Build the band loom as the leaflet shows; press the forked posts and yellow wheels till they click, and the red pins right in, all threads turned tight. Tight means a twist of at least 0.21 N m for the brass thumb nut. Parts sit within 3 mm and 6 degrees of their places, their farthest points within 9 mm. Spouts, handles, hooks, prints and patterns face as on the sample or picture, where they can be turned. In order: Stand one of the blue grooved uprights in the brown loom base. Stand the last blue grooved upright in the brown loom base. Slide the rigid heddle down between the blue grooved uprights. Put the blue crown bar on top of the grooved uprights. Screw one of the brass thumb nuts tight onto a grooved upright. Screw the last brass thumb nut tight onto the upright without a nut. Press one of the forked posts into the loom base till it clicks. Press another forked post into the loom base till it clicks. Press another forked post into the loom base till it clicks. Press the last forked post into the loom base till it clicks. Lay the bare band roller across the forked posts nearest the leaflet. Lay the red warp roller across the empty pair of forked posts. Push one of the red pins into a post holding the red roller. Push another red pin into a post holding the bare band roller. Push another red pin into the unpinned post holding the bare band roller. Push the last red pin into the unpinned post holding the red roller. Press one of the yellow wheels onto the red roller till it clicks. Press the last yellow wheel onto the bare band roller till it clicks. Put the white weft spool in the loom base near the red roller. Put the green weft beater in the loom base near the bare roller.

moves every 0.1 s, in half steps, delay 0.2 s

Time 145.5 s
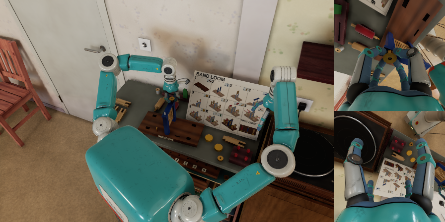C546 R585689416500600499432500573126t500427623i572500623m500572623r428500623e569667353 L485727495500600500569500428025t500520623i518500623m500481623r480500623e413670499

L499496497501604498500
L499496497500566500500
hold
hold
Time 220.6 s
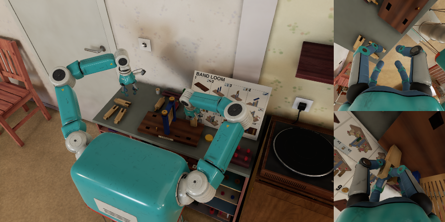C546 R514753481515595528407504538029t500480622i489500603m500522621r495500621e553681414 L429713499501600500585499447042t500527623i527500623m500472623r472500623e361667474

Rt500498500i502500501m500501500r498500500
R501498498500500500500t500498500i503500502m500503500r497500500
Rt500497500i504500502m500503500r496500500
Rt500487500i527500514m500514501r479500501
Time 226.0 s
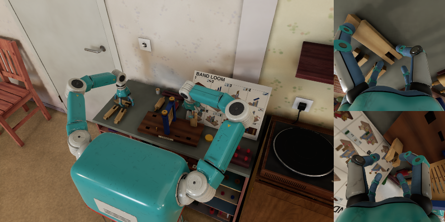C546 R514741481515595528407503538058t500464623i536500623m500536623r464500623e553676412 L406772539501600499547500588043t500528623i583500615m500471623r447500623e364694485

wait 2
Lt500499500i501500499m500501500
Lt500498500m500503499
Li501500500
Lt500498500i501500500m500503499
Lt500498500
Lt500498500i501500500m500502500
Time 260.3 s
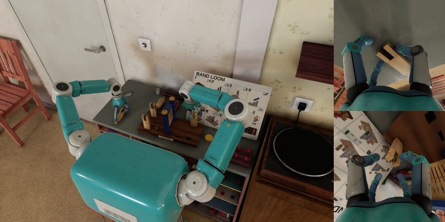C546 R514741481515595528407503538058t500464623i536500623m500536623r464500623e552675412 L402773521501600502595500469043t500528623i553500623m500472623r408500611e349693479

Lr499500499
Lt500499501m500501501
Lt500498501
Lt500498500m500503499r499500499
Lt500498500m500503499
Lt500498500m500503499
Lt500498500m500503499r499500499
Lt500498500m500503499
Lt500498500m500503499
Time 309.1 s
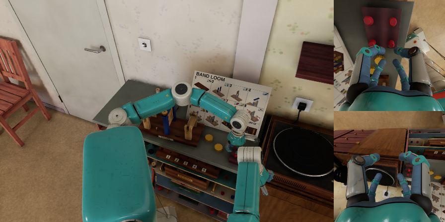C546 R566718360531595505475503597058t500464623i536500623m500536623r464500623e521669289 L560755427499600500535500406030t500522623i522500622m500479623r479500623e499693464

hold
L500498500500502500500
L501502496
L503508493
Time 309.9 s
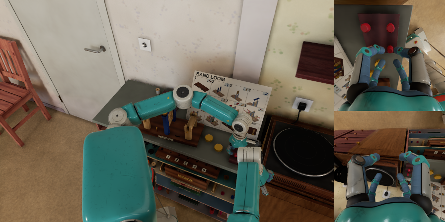C546 R565718360531595505475503597058t500464623i536500623m500536623r464500623e521669289 L561757426500600500534500406032t500523623i522500623m500478623r478500623e500695461

L498508499
hold
hold
hold
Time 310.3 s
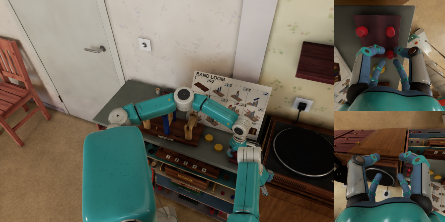C546 R565718360531595505475503597058t500464623i536500623m500536623r464500623e521669289 L562762425499600500534500406032t500523623i522500623m500478623r478500623e500698461

L498498499t500494500i495500501m500506500r506500500
L498500499t500488500i489500501m500512500r512500500
Lt500488500i489500500m500512500r512500500
Lt500495498i493500497m500507497r508500497
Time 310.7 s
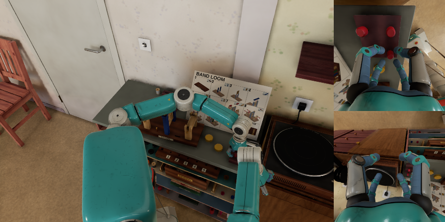C546 R565718360531595505475503597058t500464623i536500623m500536623r464500623e521669289 L562762425500600500534500406031t500522623i522500623m500478623r478500623e500698461

Lt500484490i476500484m500524484r525500484
Lt500473478i463500467m500538465r538500465
Lt500468471i459500456m500542454r542500453
Lt500473478i463500467m500538465r538500464
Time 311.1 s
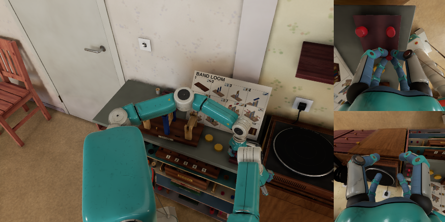C546 R565718360531595505475503597058t500464623i536500623m500536623r464500623e521669289 L562762425500600500534500406011t500512622i513500622m500487622r488500623e500698461

R498494499 L500494500t500477483i468500474m500534472r534500471
R496482499 L500484500
R496468499 L498474499
R497462501 L497462501
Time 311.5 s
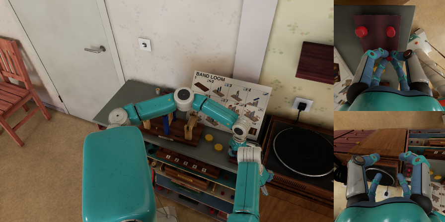C546 R565718360531595505475503597058t500464623i536500623m500536623r464500623e521669289 L562762425499600500534500406009t500510621i511500621m500488622r489500622e501698461

R497466501 L498452499
R498478499 L498444499
L498436499
R498496499 L498424499
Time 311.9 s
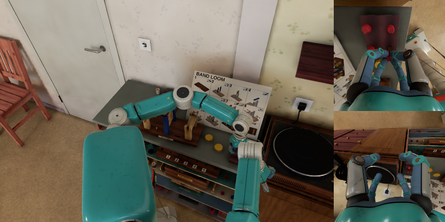C546 R565712360531595505475503597058t500464623i536500623m500536623r464500623e520667290 L562755425500600500534500406009t500511621i511500621m500488622r489500622e500694461

L500412500
L497406501
L498406499
L498418499
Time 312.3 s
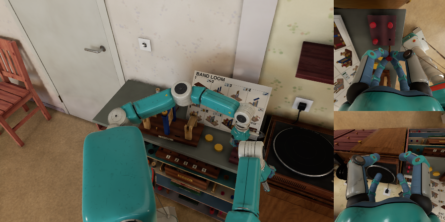C546 R565711360531595505475503597058t500464623i536500623m500536623r464500623e520666290 L562739425500600500534500406009t500511621i511500621m500488622r489500622e499687459

L498436499
L498464499
L498486499
hold
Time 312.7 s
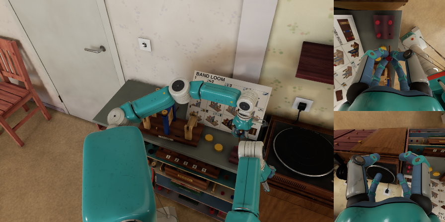C546 R565711360531595505475503597058t500464623i536500623m500536623r464500623e520666290 L562722425500600500534500406009t500511621i511500621m500488622r489500622e497680455

hold
L498498499501500498500 B500500502
B501500509
B503500519
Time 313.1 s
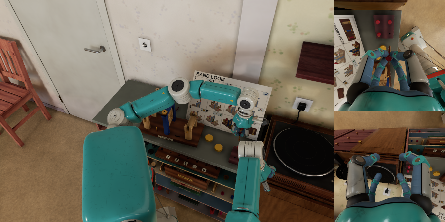C546 R565711360531595505475503597058t500464623i536500623m500536623r464500623e520666290 L562721425500600500534500406009t500511621i511500621m500488622r489500622e497679455

B505501530
L497498503 B506502540
R499498504 B507503547
L499498502 B509505552
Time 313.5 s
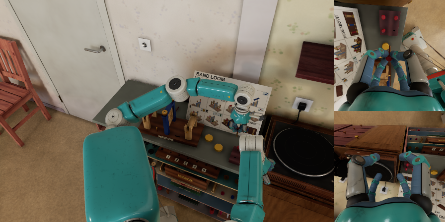C546 R567711368531595507468503595058t500464623i536500623m500536623r464500623e525666294 L560721434500600500540500408009t500511621i511500621m500488622r489500622e494679458

B510507557
R501498503 B511509560
L499498502500498500500 B512512560
L499498502 B512515558
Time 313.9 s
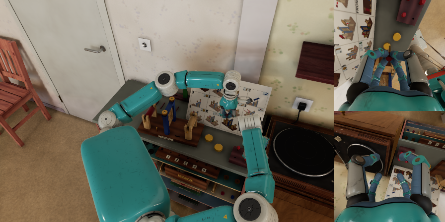C546 R570711394529595513451503587058t500464623i536500623m500536623r464500623e542666313 L550721457500600500557500418009t500511621i511500621m500488622r489500622e482679468

B512518556
B512521556
Li468500475m500534471r534500470 B512524556
B512527555
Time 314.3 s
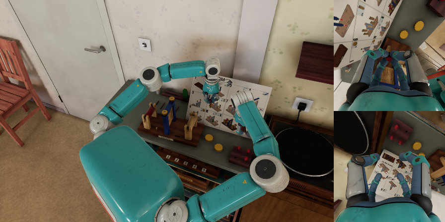C546 R567710428525595520431503573058t500464623i536500623m500536623r464500623e559666342 L532721484500600500575500434009t500511621i511500621m500488622r489500622e463679478

B511529552
B510532548
B509535543
B508538537
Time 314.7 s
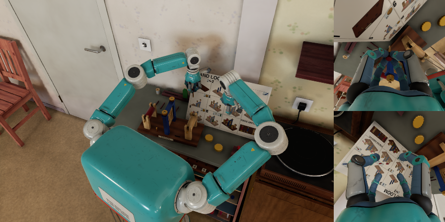C546 R557711459520595525416503555058t500464623i536500623m500536623r464500623e569666374 L511721506500600500588500453009t500511621i512500621m500488622r489500622e445679484

B506540530
B505542522
B503544514
L499496497500502500500 B501546505
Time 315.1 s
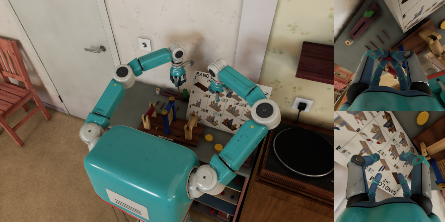C546 R546711482515595528408503539058t500464623i536500623m500536623r464500623e573666401 L492721519500600500595500469009t500511621i512500621m500488622r489500622e430679486

R500496494 B500547499
L500494494 B499547501
B497547507
B492546527
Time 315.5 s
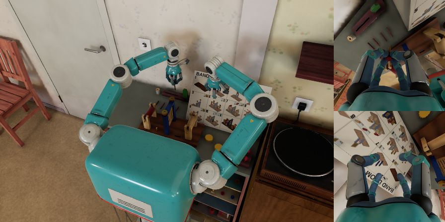C546 R544711485514595528407503537058t500464623i536500623m500536623r464500623e573666408 L489721522500600500596500472009t500511621i512500621m500488622r489500622e426679487

R497496497 L497494497 B486545557
R492494499 L491496501 B482544576
R496496500 L493498501500498500500 B480545586
B479546592
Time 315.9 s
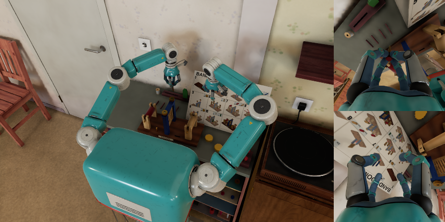C546 R538711484513595529406503533058t500464623i536500623m500536623r464500623e571666406 L482721518500600500597500475009t500511621i512500621m500488622r489500622e424679483

R499498502 B479548594
B482550590
B486552581
R502500501 B490554570
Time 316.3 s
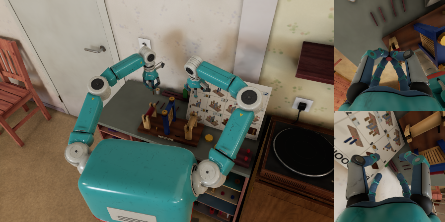C546 R515710489508595531401503515058t500464623i536500623m500536623r464500623e563666419 L453721512500600500600500494009t500511621i512500621m500488622r489500622e403679467

B495555556
L503498499 B501557540
R500498500
R499500502
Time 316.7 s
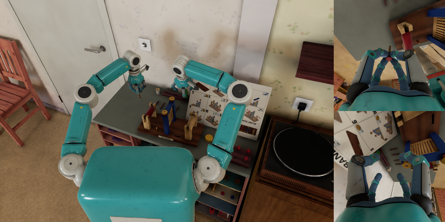C546 R499710493503595532400503501058t500464623i536500623m500536623r464500623e555666429 L435721507500600500600500508009t500511621i512500621m500488622r489500622e391679454

L510498497500502500500
hold
hold
hold
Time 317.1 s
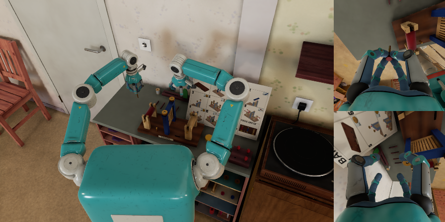C546 R501711494504595531400503503058t500464623i536500623m500536623r464500623e554666433 L437721509500600500600500506009t500511621i512500621m500488622r489500622e388679454

hold
hold
Li469500476m499535470r534500469
R503500493500498500500t500505500i495500500m500495500r505500500 L500496494499502497500 B500500501
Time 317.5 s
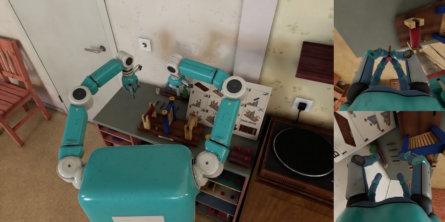C546 R494711496502595531400503497058t500464623i536500623m500536623r464500623e552666436 L429721508500600500599500512009t500511621i512500621m500488622r489500622e386679451

R505512483496494499500t500512500i488500500m500488500r512500500 L493500486496510488500
R500530474488486497500t500512500i488500500m500488500r513500500 L474506483493518474500
R526542461484484496500t500511500i488500500m500488500r511500500 L496516473493534458500t500474480i465500471m500538465r537500464
R547558448482480497500t500511496i483500494m500484494r517500494 L506520470492542449500t500475481i467500473m499536467r536500466
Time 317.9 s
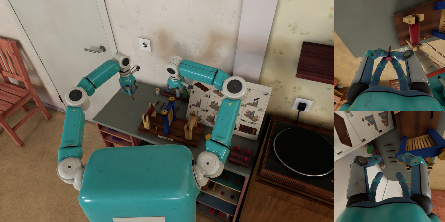C546 R493713493502595530400504493044t500472623i530500623m500529623r471500624e552667437 L426722505507600498599493507009t500511621i512500621m500488622r489500622e381679450

R539562436479476498500t500503500i496500500m500497500r504500500 L493524465493544441500t500473478i464500467m500539461r538500460
R530566435477474497500t500510496i485500493m500485494r516500493 L481528467495544436500t500470475i461500462m500541456r540500455
R531566444477474497500t500519490i474500484m500474484r526500483e535526488 L484536470501542434500t500469473i460500459m500542453r541500452
R531560450481476499500t500497502i504500502m500504502r495500502e529520488 L490538472505538433500
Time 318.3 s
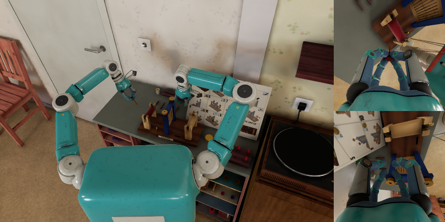C546 R502726481500599515403504477022t500482622i517500621m500517621r483500622e562672433 L428727499543589486587455478009t500510621i511500621m500488622r489500622e364689452

R522546455485482500500r487500506 L490538472510534431500
R518532466487488499500t500489505 L491540475514532428500
R509516482494492500500 L493544480516528427500
L493544484518522428500
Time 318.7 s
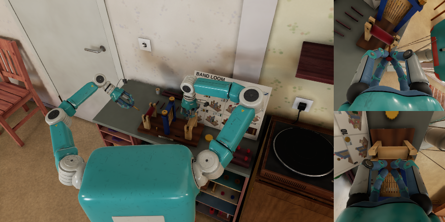C546 R508738471499600502408500462020t500482623i515500622m500516622r485500622e569677431 L426735493576560474545423455009t500510621i511500621m500488622r489500622e348709448

L495542485521516431500
L497540486521512437500
L497534490516506448500t500471476i462500465m500540458r540500457
L498524495511504461500t500476482i467500474m499536468r536500467
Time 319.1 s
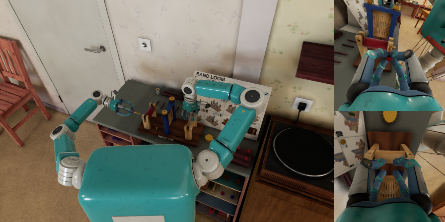C546 R509740470499600500409500459027t500480623i520500623m500520623r480500623e570679431 L425744490592519467495421439009t500510621i511500621m500488622r489500622e346733443

L500510496508502480500t500477484i469500477m499534471r534500470
Lm499534470
Li469500476
L501498498
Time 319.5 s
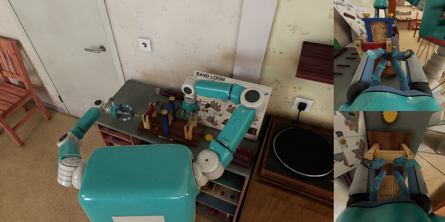C546 R509740470499600500409500460027t500480623i520500623m500520623r480500623e570679431 L425748489594500466475429434009t500511621i512500622m500488622r489500622e350745440

hold
hold
hold
R499498497
hold
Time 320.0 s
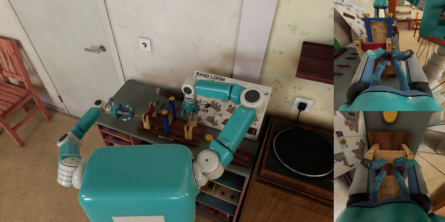C546 R509740470499600500409500460027t500480623i520500623m500520623r480500623e570679431 L425749489594500465476429434009t500511622i512500622m500488622r489500622e350745440

hold
R501500498
R501508496
R504518495498502499500
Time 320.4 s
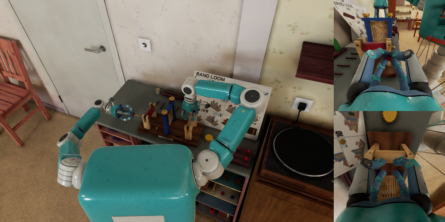C546 R509740470499600500409500460027t500480623i520500623m500520623r480500623e570679431 L425749489594500465476429434009t500511622i512500622m500488622r489500622e350745440

R504526495
R501530496500502500500
R501526496
R501522498
